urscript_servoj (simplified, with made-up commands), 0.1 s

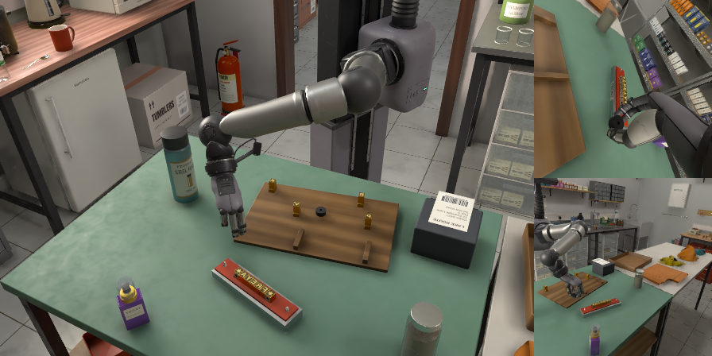R joints 115 43 -91 93 107 -86 -114, 159 -627 79, 0 0 -100, 90 -44 0, 18, tips 13 23 104, 20 54 105, 5 53 105, -8 35 49. Torso joints 682. Base. Camera 800 -1006 749, -65 47 -59, 62 79 -5
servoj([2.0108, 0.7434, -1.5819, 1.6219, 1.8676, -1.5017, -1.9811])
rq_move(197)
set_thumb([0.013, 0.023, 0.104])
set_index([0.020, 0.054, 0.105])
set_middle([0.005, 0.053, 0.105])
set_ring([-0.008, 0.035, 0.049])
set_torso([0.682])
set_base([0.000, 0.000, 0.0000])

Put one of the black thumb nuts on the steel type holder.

servoj([1.9916, 0.9811, -1.5214, 1.1109, 1.7578, -1.6209, -2.0711])
rq_move(244)
set_thumb([0.013, 0.029, 0.103])
set_index([0.019, 0.052, 0.105])
set_middle([0.005, 0.050, 0.104])
set_ring([-0.008, 0.036, 0.048])
